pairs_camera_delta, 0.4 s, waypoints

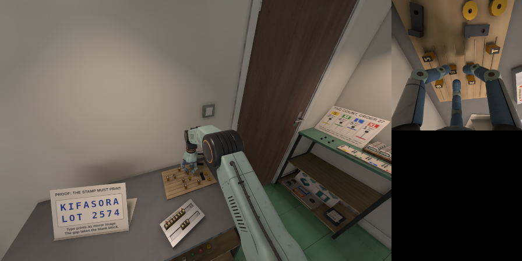R -37 250 854, -5 87 49, -27 46 -85, 29, tips 0 -22 146, 19 11 146, -20 11 146. Base. Camera 726, 0 -85 -52

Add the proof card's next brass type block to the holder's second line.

position x=+0 y=-22 z=+64 rotation rx=+0.9 ry=-6.6 rz=-3.0 grip=-1 thumb thumb_x=+0 thumb_y=+1 thumb_z=+0 index index_x=+0 index_y=+0 index_z=+0 middle middle_x=+0 middle_y=+0 middle_z=+0 | base forward=+0 left=+0 turn_left=+0.0
